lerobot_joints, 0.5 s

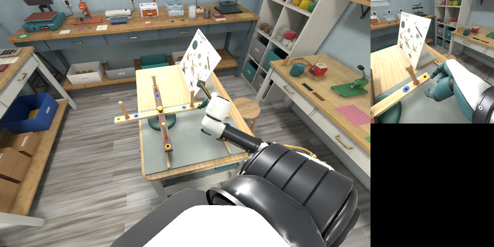R joints -17 47 125 -2 -76 120, 417 -434 157, 60 12 -79, 20 -98 0, 19, tips 15 23 124, 15 70 126, 7 43 74, -10 40 66, -21 40 59. Torso joints 452. Base. Head -37 52. Camera 50 -51 668, 50 -37 -78, -60 -80 0
{"j1.pos": -17.3, "j2.pos": 46.9, "j3.pos": 125.2, "j4.pos": -1.9, "j5.pos": -75.6, "j6.pos": 119.6, "grip.pos": 20, "thumb_x.pos": 15.1, "thumb_y.pos": 22.9, "thumb_z.pos": 124.4, "index_x.pos": 15.4, "index_y.pos": 70.1, "index_z.pos": 125.6, "middle_x.pos": 6.5, "middle_y.pos": 43.2, "middle_z.pos": 74.4, "ring_x.pos": -9.9, "ring_y.pos": 40.0, "ring_z.pos": 66.0, "little_x.pos": -21.1, "little_y.pos": 39.5, "little_z.pos": 59.5, "t1.pos": 451.9, "forward.pos": 0.0, "left.pos": 0.0, "turn_left.pos": 0.0, "pan.pos": -37.2, "tilt.pos": 51.6}

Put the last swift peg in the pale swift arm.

{"done": true}
